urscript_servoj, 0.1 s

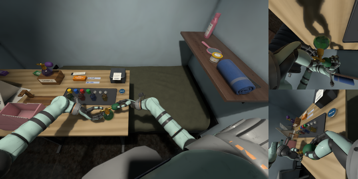R joints 3 14 -9 93 96 -58 62, 429 -86 92, 1 100 5, 82 2 -57, 28, tips 15 16 105, 17 57 105, 4 57 105. L joints 49 29 -59 62 150 -89 152, 431 8 96, -6 -100 0, 65 -4 76, 14, tips 13 -27 105, 20 -53 105, 5 -52 105. Torso joints 327. Base. Head -24 48. Camera 90 -32 652, 57 -27 -77, -41 -91 2
servoj([0.0525, 0.2480, -0.1651, 1.6244, 1.6769, -1.0160, 1.0855]) # right
rq_move(167) # right
set_thumb([0.015, 0.016, 0.105]) # right
set_index([0.017, 0.057, 0.105]) # right
set_middle([0.004, 0.057, 0.105]) # right
servoj([0.8587, 0.5107, -1.0381, 1.0860, 2.6152, -1.5490, 2.6552]) # left
rq_move(211) # left
set_thumb([0.013, -0.027, 0.105]) # left
set_index([0.020, -0.053, 0.105]) # left
set_middle([0.005, -0.052, 0.105]) # left
set_torso([0.327])
set_base([0.000, 0.000, 0.0000])
set_head([-0.4205, 0.8372])

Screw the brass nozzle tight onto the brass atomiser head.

servoj([0.0524, 0.2484, -0.1649, 1.6243, 1.6785, -1.0166, 1.0852]) # right
rq_move(214) # right
set_thumb([0.017, 0.043, 0.097]) # right
set_index([0.017, 0.039, 0.099]) # right
set_middle([0.004, 0.049, 0.101]) # right
servoj([0.8544, 0.5138, -1.0355, 1.0954, 2.6092, -1.5418, 2.6500]) # left
rq_move(222) # left
set_thumb([0.013, -0.028, 0.105]) # left
set_index([0.020, -0.052, 0.105]) # left
set_middle([0.005, -0.051, 0.105]) # left
set_base([0.000, 0.000, -0.0001])
set_head([-0.4183, 0.8363])
